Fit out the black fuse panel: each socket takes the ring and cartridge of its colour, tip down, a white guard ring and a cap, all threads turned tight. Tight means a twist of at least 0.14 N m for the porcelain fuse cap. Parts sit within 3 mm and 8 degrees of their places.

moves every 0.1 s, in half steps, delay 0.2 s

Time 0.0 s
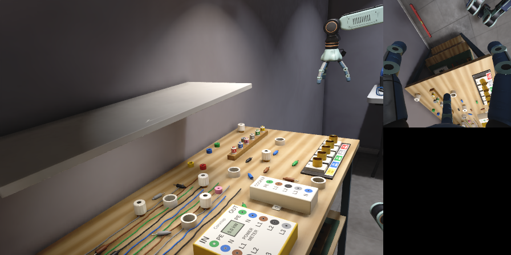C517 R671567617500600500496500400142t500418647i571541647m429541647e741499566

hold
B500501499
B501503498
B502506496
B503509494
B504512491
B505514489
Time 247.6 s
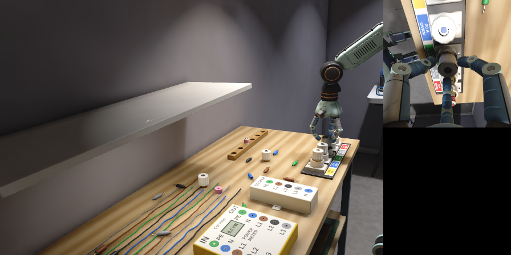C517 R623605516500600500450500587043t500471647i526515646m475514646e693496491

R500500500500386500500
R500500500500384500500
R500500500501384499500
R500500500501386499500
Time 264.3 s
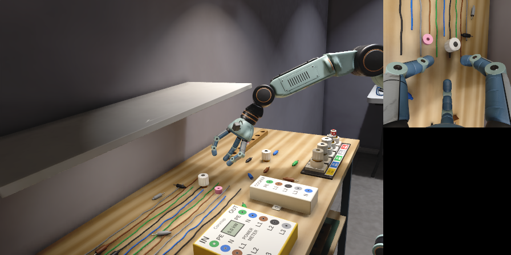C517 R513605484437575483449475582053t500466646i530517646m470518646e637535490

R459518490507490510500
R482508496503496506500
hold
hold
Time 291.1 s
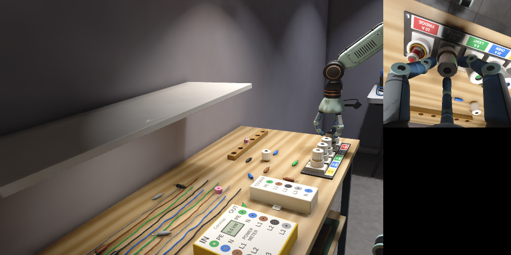C517 R633606529500600500440500420042t500471646i525514646m475514647e696496492

R500500500500386500500
R500500500500384500500
R500500500501384501500
R500500500501394501500
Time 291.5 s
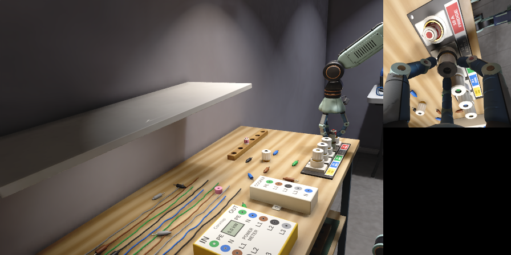C517 R633606529500600500523500403042t500471646i525514646m475514647e696496492

R500500500500434500500
R500500500500476500500
hold
hold
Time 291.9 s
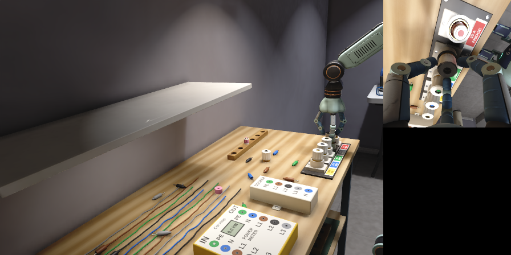C517 R633606529500600500568500426042t500471646i525514646m475514647e696496492

hold
hold
hold
R500502500
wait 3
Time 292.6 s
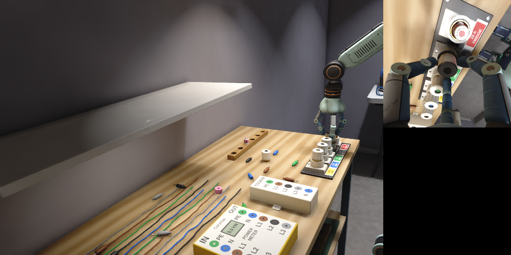C517 R633606529499600500568500426042t500471646i525514646m475514647e696496492

R500500500500504500500t500504500i496498500m504498500
R500500500500508500500
R500500500500508500500t500504500i496498500m504498500
R500500500500514500500t500504500i496498500m504498500
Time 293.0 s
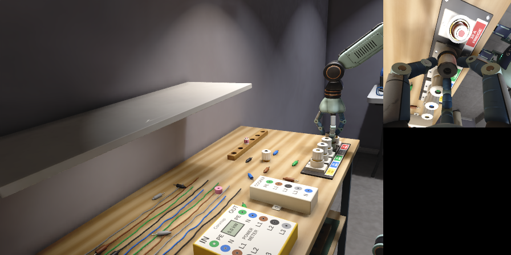C517 R633606529499600500565500424037t500474646i523513646m477513647e696496492

R500500500500550500500t500504500i500501500m501500500
R500500500500588500500t500502499i496498498m504497498
R500502500499606499500t500509496i486493494m513491494
R500502500499610499500t500516492i478488488m521486488
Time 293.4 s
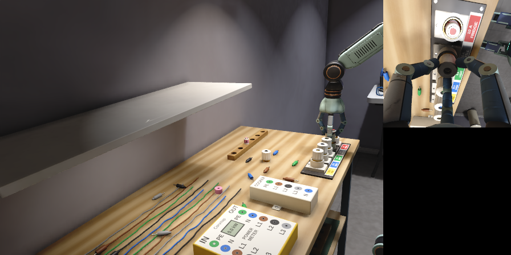C517 R633606529499600500534500406034t500476647i522512647m479513647e696496492

R500500500500612500500t500519491i476487486m524486486
R500500500499612501500t500518492i477487487
R500500500499610501500m523487487
R500498500500610500500
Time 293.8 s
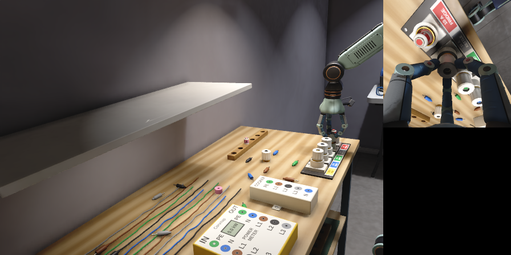C517 R633607529500600500453499411030t500477646i520511646m480512646e695496492

R500498500500610500500
R499500501499610501500
R499500501497610500500
R500498500497610500500
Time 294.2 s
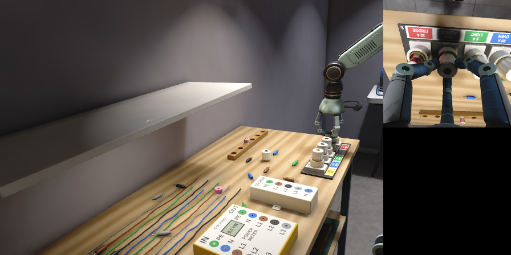C517 R633607529499600500403499475030t500477646i521511646m481512646e696496492

R500500500500610500500
R499500501500610500500
R499498501499610501500
R499498501499610501500i476489487m522486487
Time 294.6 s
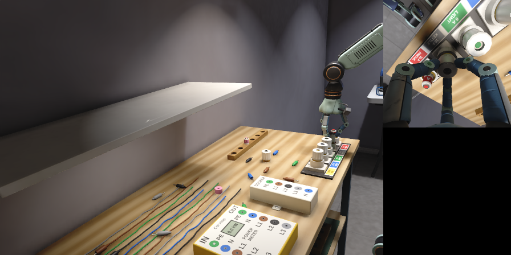C517 R633607529500600500411500545030t500477646i521511646m481512646e695496492

R499500501500610500500
R499500501500610500500
R499498501500610500500
R500498500499606501500
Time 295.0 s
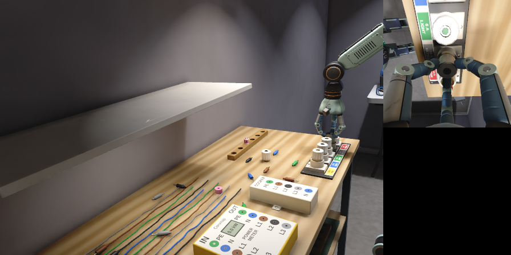C517 R633607529500600500484500599030t500477646i520511646m480511646e695496492

R500500500499590501500
R499500501500572500500i478488488m523487487
R499498501500556500500
R499498501501546501500
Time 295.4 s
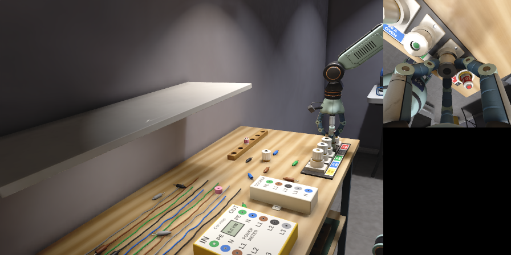C517 R633607529500600499549501587030t500477646i520511646m480512646e695496492

R499500501501542501500
R499500501500538500500i475492487m520483487
R499498501500528500500i474494487m519481487
R499498501500520500500i473495487
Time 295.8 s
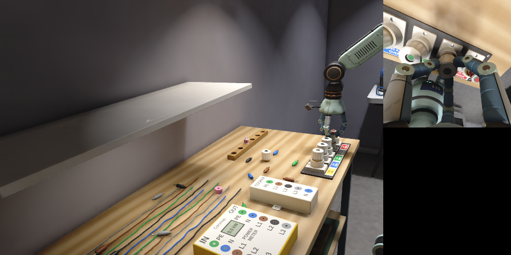C517 R633607529499600500574501567030t500477646i522507646m482515646e695496492

R499500501500516500500
R499500501500514500500i472496487m518480487
R499498501500514500500
R499498501500514500500i472497487m518479487
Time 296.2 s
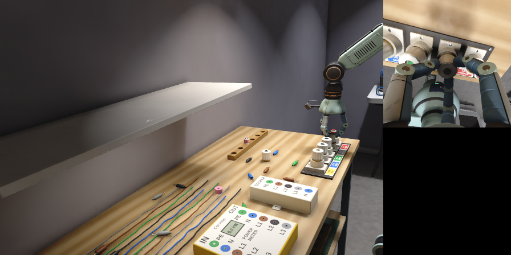C517 R633607529500600500581500558030t500478646i522508646m482514646e695496492

R500500500500496500500
Ri472498487m517478487
hold
hold
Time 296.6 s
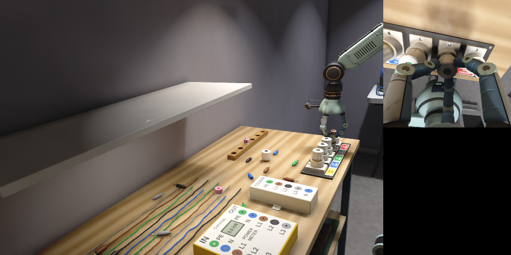C517 R633607529500600500582500557030t500478646i521509646m482514646e695496492

Ri472497487m517477486
Rt500512495i482495492m514487492
R500500500500498500500t500503499i496499499m503496499
R500500500500494500500t500498500i501500500m499501500
R500500500500494500500t500497500i503502500m497501500
R500500500500494500500t500494500i505504500m494502500
R500498500t500493500i505506500m493502500
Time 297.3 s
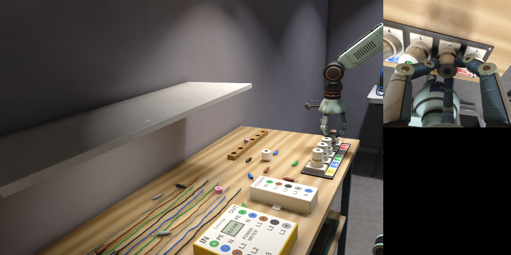C517 R633607529500600500580500560034t500475646i523510646m480515646e695496492

R499490499500498500500m494501500
R493466499500494500500i501503500m497500500
R479452498499480499500
R455462497497454497500
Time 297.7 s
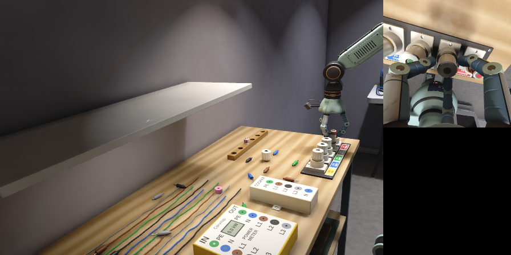C517 R632605529500600500578500562047t500468646i528515646m473517646e696496491

R432482494497434497500
R422498492496428499500
R422506490496424499500
R421508488497424500500
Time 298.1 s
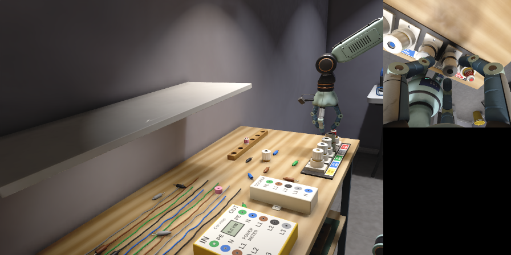C517 R621598528502600498550500587048t500468646i528516646m473517646e689498495

R419508490497424500500
R419508492497424500500
R418508491497424503500
R419508490497426503500
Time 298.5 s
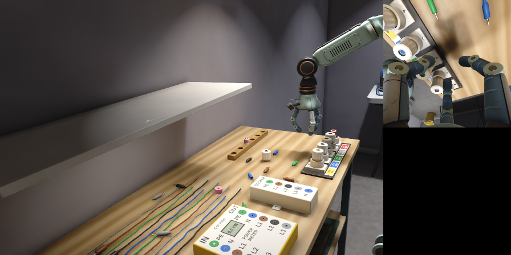C517 R606600526504600498502502600048t500468646i528516646m473517646e678502498

R418508491499426504500
R418508491499424504500
R415508491500424506500
R415512491500426506500
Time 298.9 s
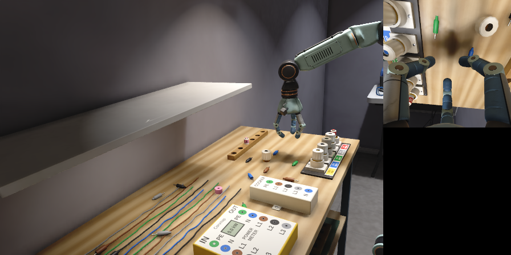C517 R588602524504600498447504585048t500468646i528516646m473517646e664511500

R424518491500432506500
R445526493501450504500
R466528494501468504500
R484516498501484504500
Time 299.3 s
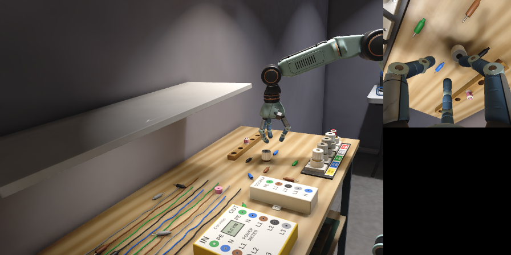C517 R569605522502600499408502540048t500468646i528516646m473517646e649523501

hold
R500500500
hold
R500504500
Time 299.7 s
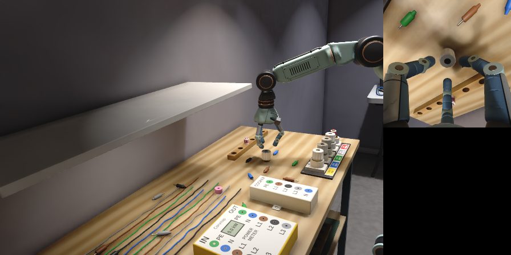C517 R566608522500600500405500530048t500468646i528516646m473517646e648525501

R500518500
R499530499
R497534500
R499528501
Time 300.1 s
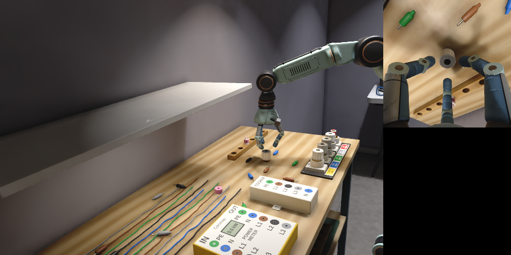C517 R566611522500600500405500530048t500468646i528516646m473517646e647525501

R501522501
R500512500
R500504500
hold
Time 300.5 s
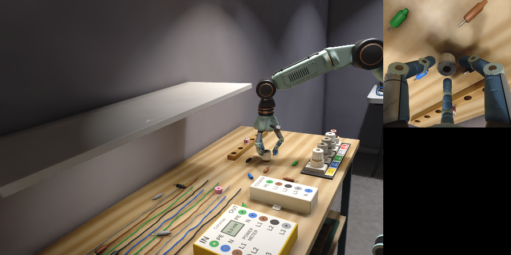C517 R565617522500600500405500530048t500468646i528516646m473517646e646527501

R500500500
hold
Rt500504500i497498500m503497500
hold
Rt500504500i497498500m504497500
Rt500504500i497498500m504498500
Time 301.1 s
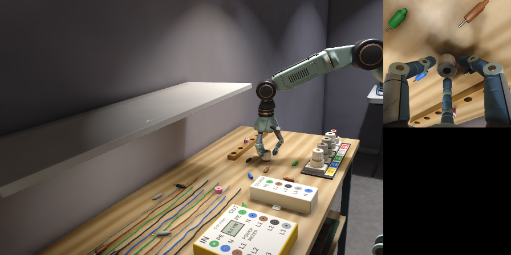C517 R565617522500600500405500530043t500471646i526515646m474515646e646527501

Rt500504500i497498500m504498500
Rt500504500i497498500m504498500
Rt500504500i497498500m504498500
Rt500499500i496498500m499500500
